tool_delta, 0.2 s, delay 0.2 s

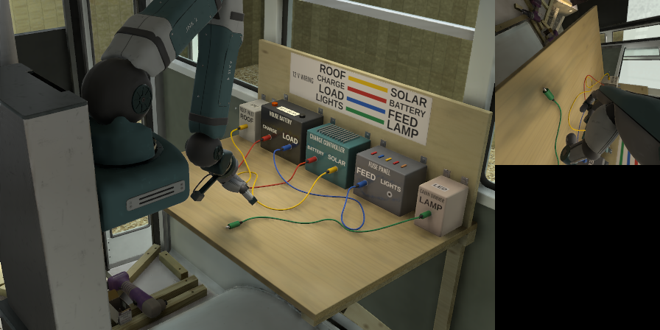R 16 724 1304, 69 72 6, -28 19 94, 30, tips 16 15 107, 16 78 107, 6 43 74. Base. Camera 806, 0 44 90, 100 -1 0

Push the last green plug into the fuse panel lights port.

R563528494488500499499t500500500i500501500m500500500 B500500500
